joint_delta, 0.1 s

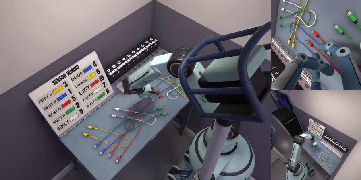R joints -20 31 108 -40 64 -33, 407 8 97, -12 -63 -77, 12 76 -64, 26, tips 0 28 102, 15 9 147, -15 9 147. Torso joints 287. Base. Camera -89 673 1240, 41 -43 -80, -72 -70 0

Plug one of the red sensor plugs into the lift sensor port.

R511516509480482519499t500500500i500500500m500500500
